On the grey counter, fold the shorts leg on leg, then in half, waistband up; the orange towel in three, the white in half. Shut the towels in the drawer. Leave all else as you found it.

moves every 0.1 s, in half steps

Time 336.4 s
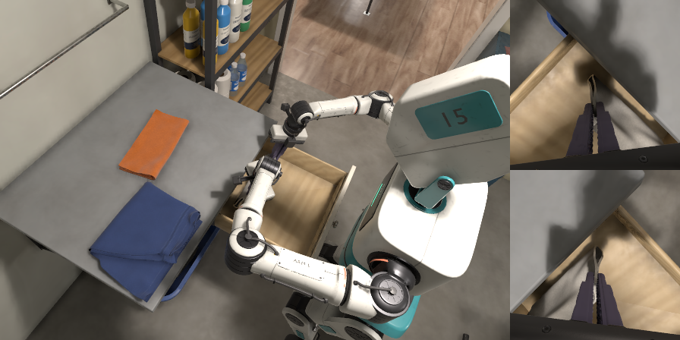C556 R553770443480598496596520519006e638708467 L532771401491598519459479589007e520685318

R500500500 L500500500
hold
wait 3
R503500500
hold
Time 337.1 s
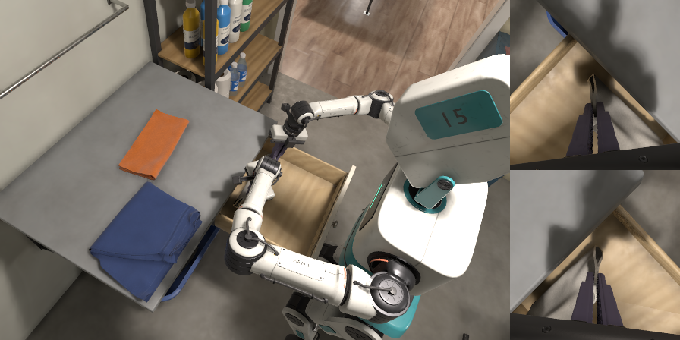C556 R554770443480598496596520519006e639708467 L532771401491598519459479589007e520685318

hold
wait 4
R498504499 L501504498
R498508499500498503500 L501508498
R501514498 L501514498502502501500
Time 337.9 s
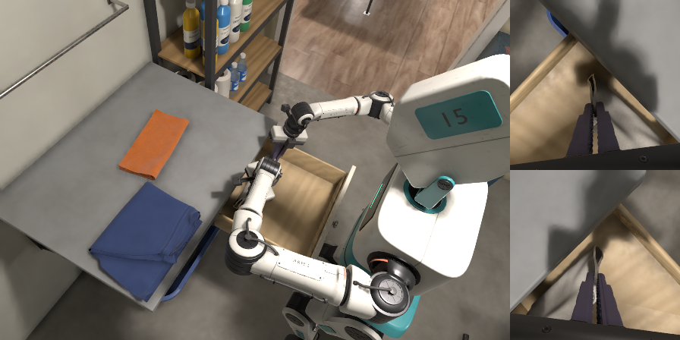C556 R553772443479598496596521520006e639709467 L532772401491598519459479589007e520685318

R503518500500498503500 L503516500
R503522500499498504500 L504520498503502502500
R504524498499498504500 L504524498503504502500
R505526496499498504500 L506526495503504502500
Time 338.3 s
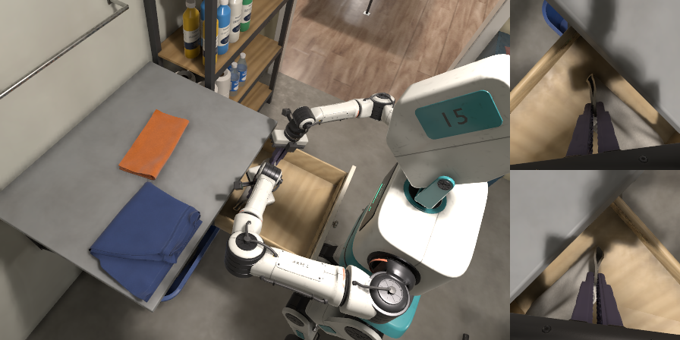C556 R554777443477597495595524521006e642711467 L533777401490597521462476589007e520687318

R507526498499498504500 L508526496
R511528496500498503500 L511526496502500501500
R513528492500500503500 L513528492504500501500
R516528492499500504500 L517530490
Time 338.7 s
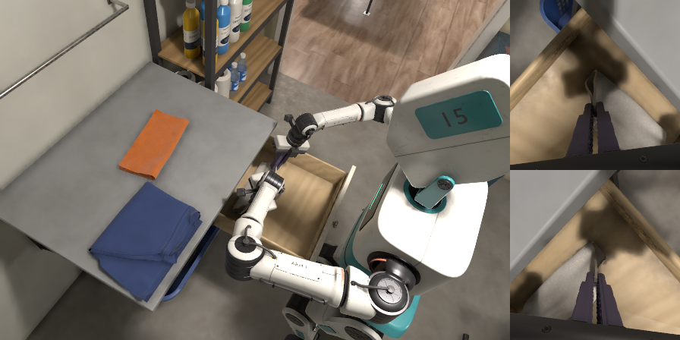C556 R557783441474597495594526522006e645713467 L536783399489597524462474589007e521691317

R517528490499500504500 L517528490503500502500
R517528490 L518526493503500502500
R516526492500500503500 L517526490
R516524492499500504500 L516524489504500501500
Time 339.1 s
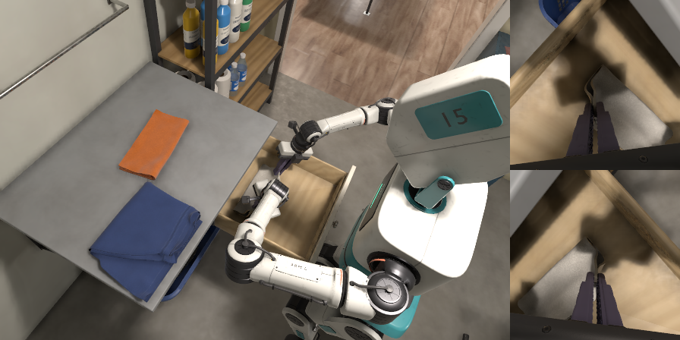C556 R560789440472596495593528522006e650715467 L539789397488596525463472588007e521695316

R517522490 L517524490
R517520490499500502500 L516520492502500501500
R515518494499500504500 L515516494502500501500
R512514494 L512514494
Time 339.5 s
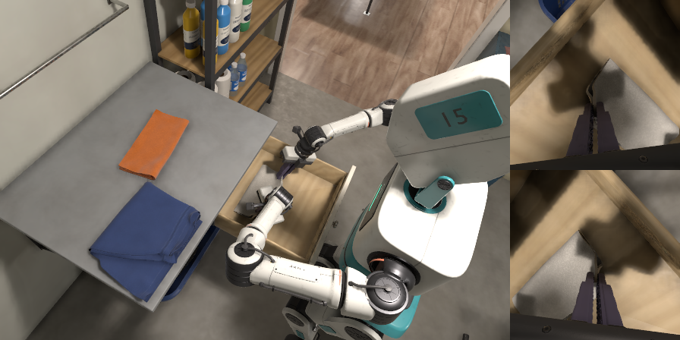C556 R564793438469595494593531522006e654716467 L543793396487595527463470588007e521698315

R508508496 L506510495502500501500
hold
L500500500
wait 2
R500500500 L500500500
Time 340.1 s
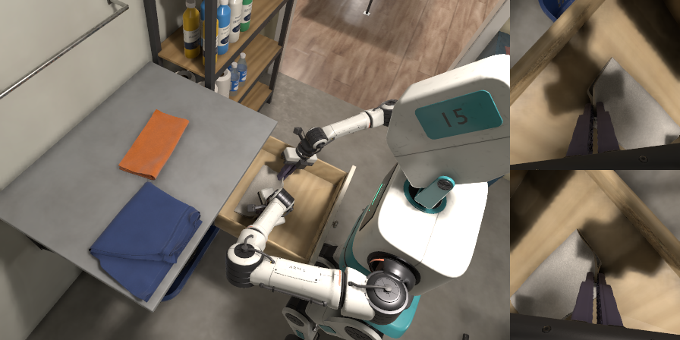C556 R565794438469595494593531522006e655717466 L543794395487595528463469588007e522699315

R503502500500500497496 L501502498498500499500
R504502501501500496500 L504502495497500498500
R506502502501500496504 L502500494497500498506
R506502502501500496500 L502500494496500499500
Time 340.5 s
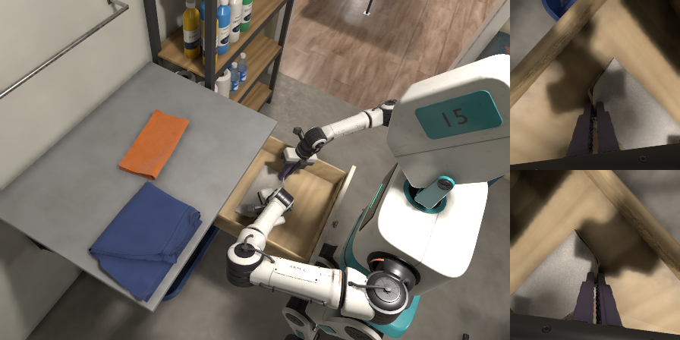C556 R566795438472596495593528522005e654717466 L544794394488596526462472588009e522699315

R507502500502500494509 L503502492494500498507
R507502500500500493500 L505502494495500496500
R508502503500500493513 L502502494495500496503
R508502503502500494500 L502502494494500498500
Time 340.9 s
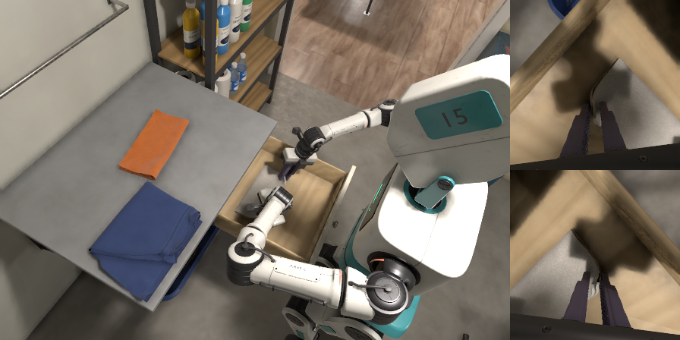C556 R568795438477597495595523522018e653716466 L545795393490597522462476589017e522699316

R509502502502500494500 L503502492492500497503
R509502502500500493500 L503502492492502497500
R509504502500500493505 L503502492494500498503
R507504500500500493500 L504504491494500498500
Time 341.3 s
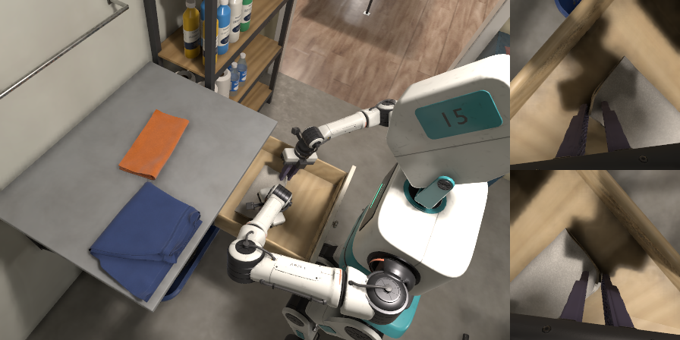C556 R569796439482598496596518522023e651716466 L545795391492598517462482591023e522698317

R509502502502500491503 L503504492492500497500
R509502502503500492500 L503504492492500497500
R509502502502500494500 L503502492492500497500
R509502502500500493500 L504502491495500496500
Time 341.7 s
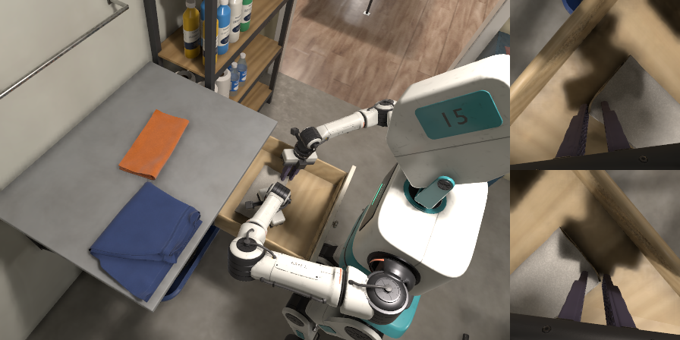C556 R571796439488599497597513522026e649717466 L546796389495599511461488591023e522698319

R508502503500500493500 L503502492495500496503
R506502502502500494500 L503502492494500498500
R507502500502500494500 L503500492494500498500
R509502502502500494500 L503500492494500498500
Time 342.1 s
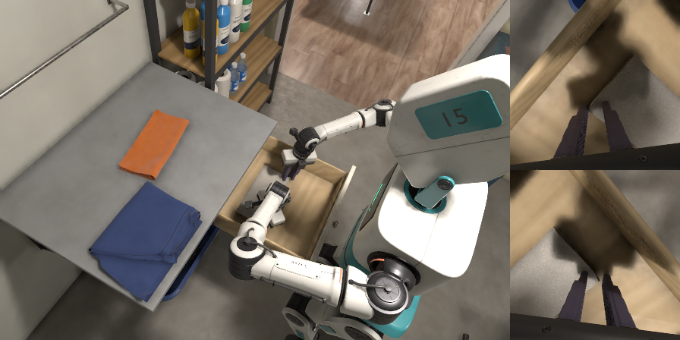C556 R573797439493600499597507522026e648717466 L547796387497600507461492592026e523698319

R509502502500500493500 L502502494494500498500
R509500502 L503502492494500498497
R508500503501500496500 L503500492495500496500
R508500503501500496500 L503500492497500498500
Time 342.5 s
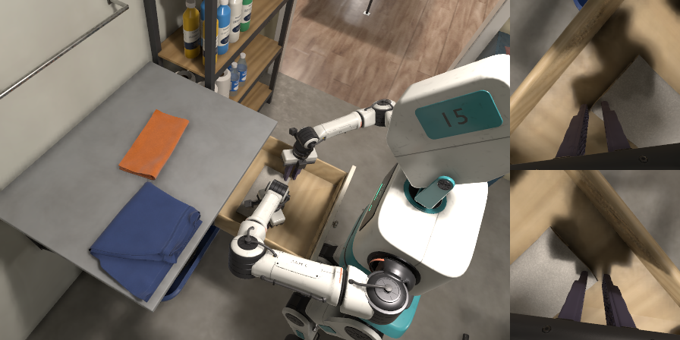C556 R575797440497600499597504523026e647716466 L548796386499600503461497592023e523698320

R509498502501500496500 L503500490e499492502
R510498503 L503498490497500500500
R509498502501500498500 L503496492
R509496502500500497500 L503496492497500498500
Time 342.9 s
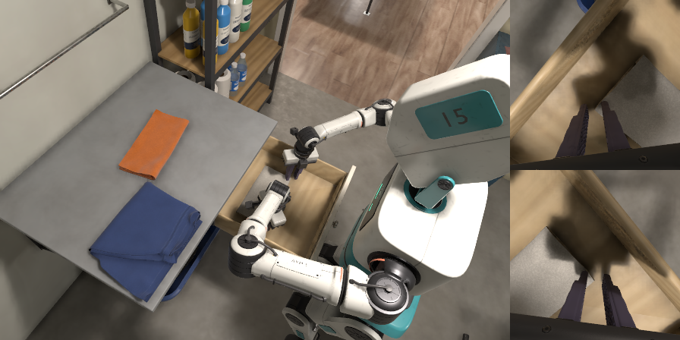C556 R577796440499600499597502523026e647716466 L548796384499600502461498592023e523697320

R507494500500500497500 L502494494497500498504
R504492501501500498500 L504494495
R504492501501500498504 L504492495500500500506
R506488502 L501486496
